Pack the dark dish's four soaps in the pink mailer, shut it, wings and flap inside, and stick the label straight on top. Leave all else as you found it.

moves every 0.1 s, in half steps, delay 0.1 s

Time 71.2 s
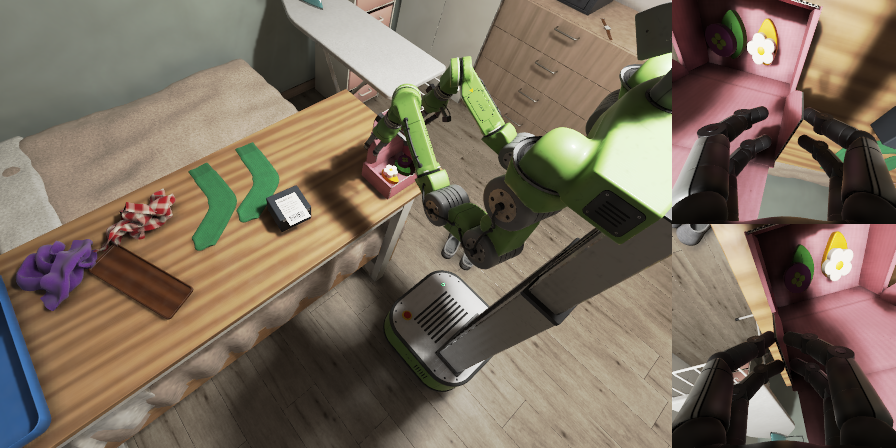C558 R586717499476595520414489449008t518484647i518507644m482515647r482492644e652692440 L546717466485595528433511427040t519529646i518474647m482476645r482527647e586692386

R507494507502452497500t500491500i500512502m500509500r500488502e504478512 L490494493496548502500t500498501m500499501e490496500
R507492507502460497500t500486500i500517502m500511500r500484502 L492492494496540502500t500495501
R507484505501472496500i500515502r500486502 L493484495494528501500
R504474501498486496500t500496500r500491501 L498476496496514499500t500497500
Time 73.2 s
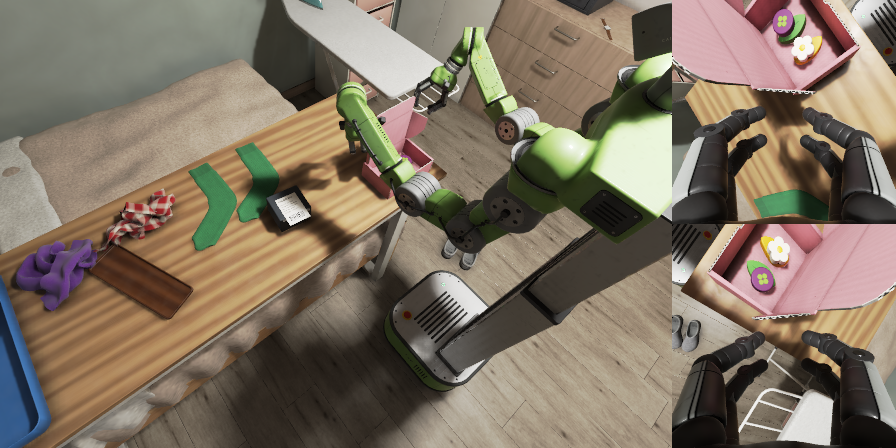C558 R592713514462592489410466526040t518472647i518528646m482528647r482472646e652685460 L530713464519592535507534406040t519528647i518472647m482472647r482528647e566688391

hold
hold
R501500498
hold
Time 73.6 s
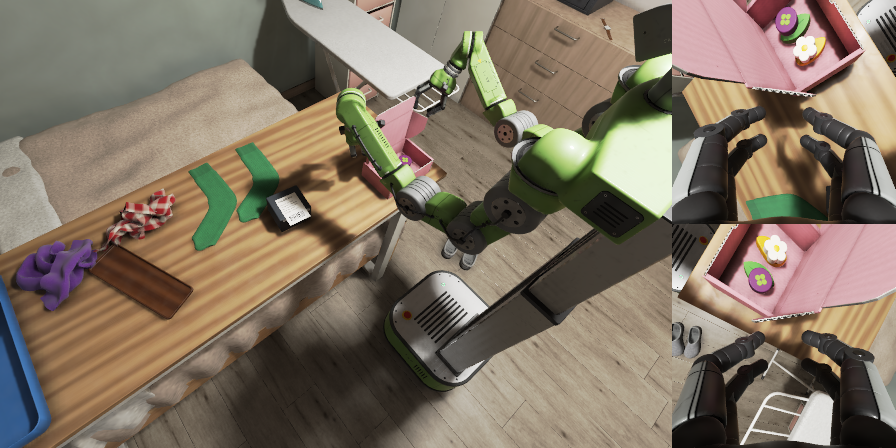C558 R592715514461591489411466530040t518472647i518528646m482528647r482472646e652687460 L530715464519591537510535407040t519528647i518472647m482472647r482528647e567690390

R499498494 L504498501
R491498489 L511498508
R483498483 L521498515
R479498481 L525498517
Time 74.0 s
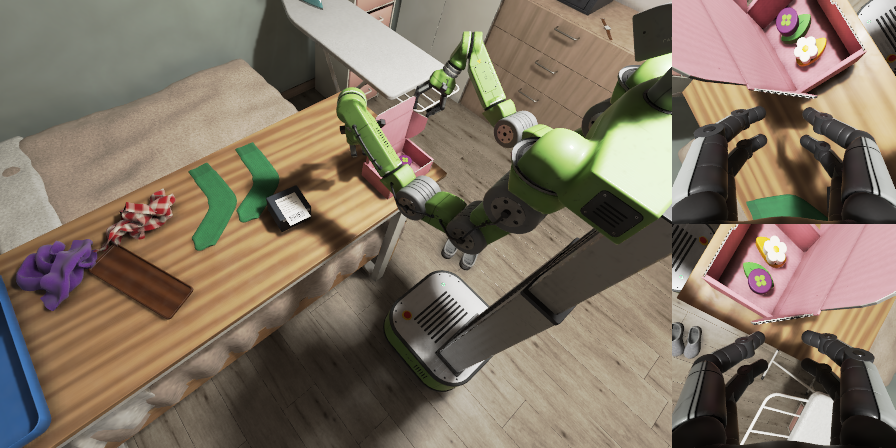C558 R591715513461591489411466530040t518472647i518528646m482528647r482472646e652688459 L531715465519591536510535407040t519528647i518472647m482472647r482528647e567690390

R478500480 L525498517500498500500
R478500480 L525498517
R478498480 L525498517
R481496482 L521498515
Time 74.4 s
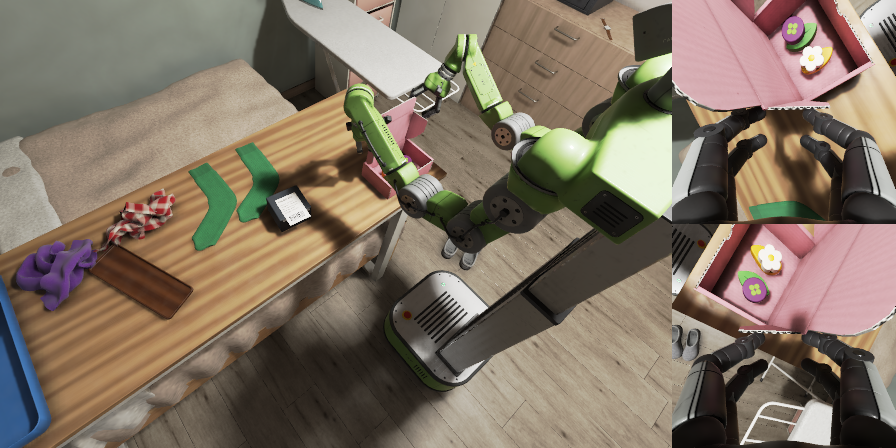C558 R586715510461592489411466530040t518472647i518528646m482528647r482472646e650688458 L535715469519591536511535407040t519528647i518472647m482472647r482528647e569690392

R486498485t500501500 L518500510
R494502488 L512502504
R499506487 L511506498
R505510486t500502499 L513510492
